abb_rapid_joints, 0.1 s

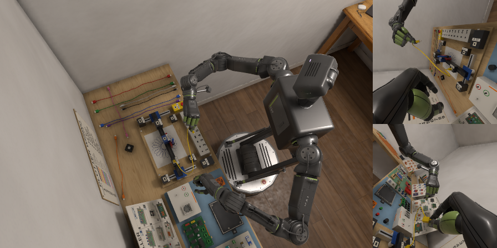R joints 59 36 -45 94 114 -56 -62, 509 -22 275, 26 60 -76, -14 80 58, 0, tips 14 43 125, 16 55 126, 6 43 69, -10 41 61, -22 40 55. L joints 57 64 -42 107 93 -58 -70, 533 248 245, 67 0 -74, 0 100 0, 12, tips 15 -28 124, 15 -66 126, 7 -43 74, -10 -40 66, -21 -39 60. Torso joints 466. Base. Camera 645 416 1424, -9 -37 -92, -98 17 3
T_ROB_R: MoveAbsJ [59.5,35.8,-45.2,94.4,113.6,-55.5,-62.0], vmax, fine, tool0;
T_ROB_R: g_MoveTo 0.0;
T_ROB_R: Set_thumb [14.3,42.8,125.2];
T_ROB_R: Set_index [16.1,54.8,125.9];
T_ROB_R: Set_middle [6.5,43.5,68.7];
T_ROB_R: Set_ring [-10.2,40.9,61.0];
T_ROB_R: Set_little [-21.5,40.4,55.1];
T_ROB_L: MoveAbsJ [56.7,63.7,-42.1,107.3,92.8,-57.9,-70.0], vmax, fine, tool0;
T_ROB_L: g_MoveTo 11.8;
T_ROB_L: Set_thumb [15.0,-27.7,124.3];
T_ROB_L: Set_index [14.8,-65.8,125.8];
T_ROB_L: Set_middle [6.6,-43.1,74.1];
T_ROB_L: Set_ring [-9.8,-40.3,66.2];
T_ROB_L: Set_little [-21.0,-39.4,59.6];
Set_torso [466.0];
Set_base [0.0,0.0,0.0];

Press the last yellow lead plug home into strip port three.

T_ROB_R: MoveAbsJ [56.5,40.6,-50.7,103.8,105.4,-49.6,-61.8], vmax, fine, tool0;
T_ROB_R: Set_thumb [15.3,50.3,123.2];
T_ROB_R: Set_index [17.1,47.3,123.9];
T_ROB_R: Set_middle [6.4,43.5,68.5];
T_ROB_R: Set_ring [-10.2,41.9,60.0];
T_ROB_R: Set_little [-21.1,39.8,55.4];
T_ROB_L: MoveAbsJ [57.5,63.9,-42.8,107.3,93.0,-57.8,-70.0], vmax, fine, tool0;
T_ROB_L: g_MoveTo 11.5;
T_ROB_L: Set_index [15.1,-66.1,125.9];
T_ROB_L: Set_middle [6.5,-43.9,73.5];
T_ROB_L: Set_little [-21.5,-39.3,59.0];
Set_torso [464.4];
